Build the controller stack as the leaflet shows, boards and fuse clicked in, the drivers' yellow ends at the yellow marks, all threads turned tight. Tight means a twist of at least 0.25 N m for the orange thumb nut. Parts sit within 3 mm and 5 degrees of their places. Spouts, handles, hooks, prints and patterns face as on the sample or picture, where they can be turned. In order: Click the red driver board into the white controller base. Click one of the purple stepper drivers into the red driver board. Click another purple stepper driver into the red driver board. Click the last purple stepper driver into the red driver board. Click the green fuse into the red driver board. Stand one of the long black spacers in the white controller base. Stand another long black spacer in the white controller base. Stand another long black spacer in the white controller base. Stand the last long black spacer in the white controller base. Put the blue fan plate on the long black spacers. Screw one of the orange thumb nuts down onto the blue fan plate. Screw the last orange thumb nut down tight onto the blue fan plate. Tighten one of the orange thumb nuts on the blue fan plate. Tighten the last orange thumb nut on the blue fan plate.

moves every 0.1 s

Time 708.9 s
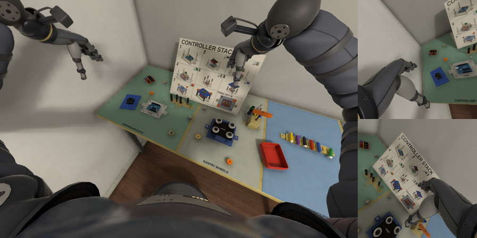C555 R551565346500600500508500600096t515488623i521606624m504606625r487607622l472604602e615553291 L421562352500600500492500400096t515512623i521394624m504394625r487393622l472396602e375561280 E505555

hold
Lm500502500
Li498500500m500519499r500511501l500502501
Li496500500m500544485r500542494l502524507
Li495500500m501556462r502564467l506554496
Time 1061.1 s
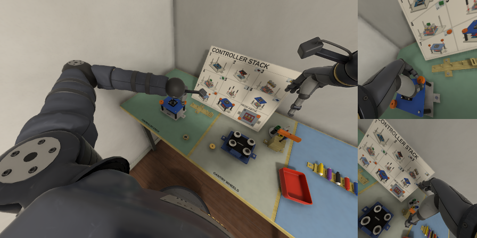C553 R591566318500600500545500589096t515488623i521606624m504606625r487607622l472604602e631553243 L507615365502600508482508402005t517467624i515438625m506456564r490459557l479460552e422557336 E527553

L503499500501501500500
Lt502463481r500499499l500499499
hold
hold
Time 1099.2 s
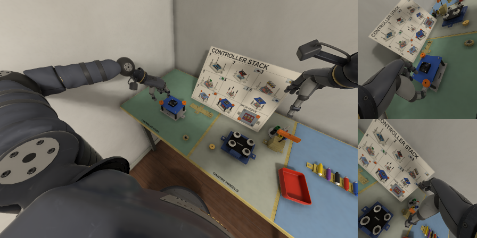C553 R591567318500600500545500589096t515488623i521606624m504606625r487607622l472604602e630553243 L478611368509600504404510475035t515487625i515418625m506456575r490460566l478461560e390552313 E527553

L500463500
L500458500
L500460500
L500467499
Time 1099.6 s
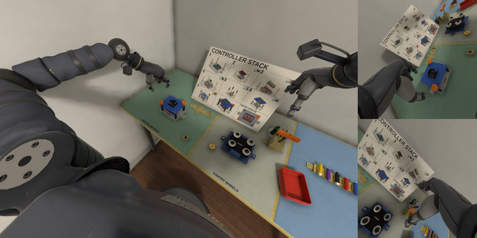C553 R591567318500600500545500589096t515488623i521606624m504606625r487607622l472604602e630553243 L478593369509599504404510475040t515491625i515416625m506456575r490460566l478461560e390550312 E527553

L501477499
L501486500
L500494500
hold
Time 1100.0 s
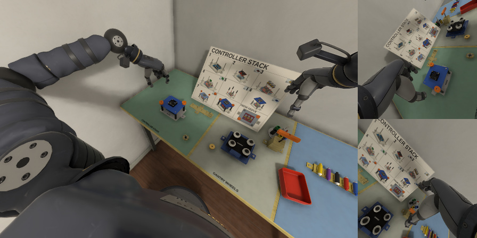C553 R591567318500600500545500589096t515488623i521606624m504606625r487607622l472604602e630553243 L478588368509600504404510475040t515491625i515416625m506456575r490460566l478461560e390549312 E527553

L500499500
hold
hold
hold
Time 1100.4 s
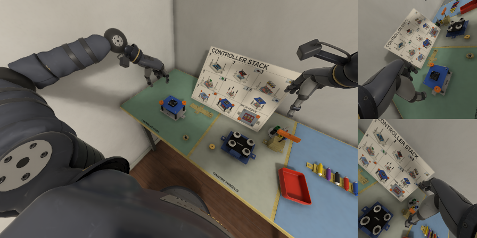C553 R591567318500600500545500589096t515488623i521606624m504606625r487607622l472604602e630553243 L478587368509600504404510475040t515491625i515416625m506456575r490460566l478461560e390549312 E527553

hold
hold
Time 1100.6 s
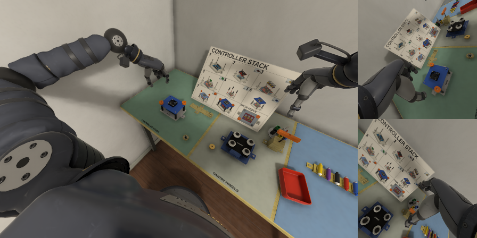C553 R591567318500600500545500589096t515488623i521606624m504606625r487607622l472604602e630553243 L478587368509600504404510475040t515491625i515416625m506456575r490460566l478461560e390549312 E527553

hold
hold
hold
hold
hold
L500500500
done
